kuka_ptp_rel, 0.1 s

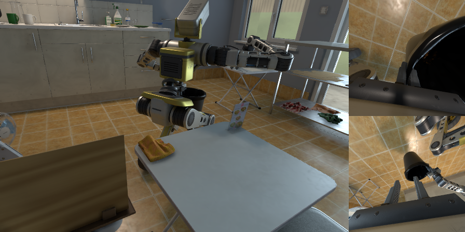R joints 86 78 -69 128 111 -75 -7, 356 -208 737, 17 48 -86, -85 51 12, 36. L joints 48 55 -86 119 48 -71 -41, 332 193 427, 12 -5 -99, 93 -35 13, 6. Torso joints 89. Base. Camera -1091 -611 1012, 78 47 -41, 53 -85 4

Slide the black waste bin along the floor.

R: PTP_REL {A1 0.00, A2 -0.05, A3 0.00, A4 0.00, A5 -0.02, A6 0.00, A7 0.05}
L: GRIP(0.4)
SET_base({forward 0.1, left 0.0, turn_left -0.09})
